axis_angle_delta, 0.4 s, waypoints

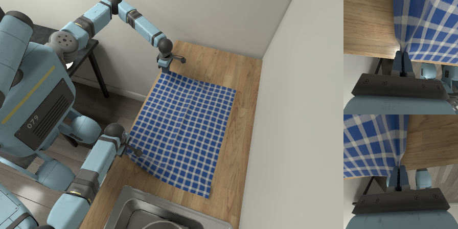R 437 2 56, 1 0 -100, 0 -100 0, 3. L 449 545 55, 0 0 -100, -4 -100 0, 3. Camera 749 -289 944, -16 52 -84, 95 32 2

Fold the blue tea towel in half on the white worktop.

right position: -2.3 0.0 7.9; rotation: -0.02 -1.00 0.00 6.2; gripper: 0.5
left position: -2.7 0.3 7.9; rotation: -0.06 -0.99 0.11 6.3; gripper: 0.6
